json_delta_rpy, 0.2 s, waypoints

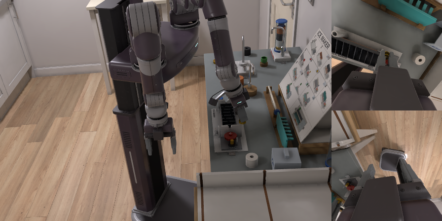R 175 -394 121, 0 0 -100, -94 -35 0, 74. L 392 -116 111, 22 16 -96, 53 -85 -2, 13. Base. Camera 694 -1330 993, -38 74 -55, 91 39 -11

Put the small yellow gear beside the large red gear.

{"right": {"position": {"x": 0.0, "y": 0.1, "z": 0.0}, "rotation": {"roll": 0.0, "pitch": -0.1, "yaw": 0.0}}, "left": {"position": {"x": -6.9, "y": -41.3, "z": -10.9}, "rotation": {"roll": -0.4, "pitch": 0.0, "yaw": 2.5}, "grip": 0.00}, "base": {"forward": 0.0, "left": -0.1, "turn_left": 0.0}}
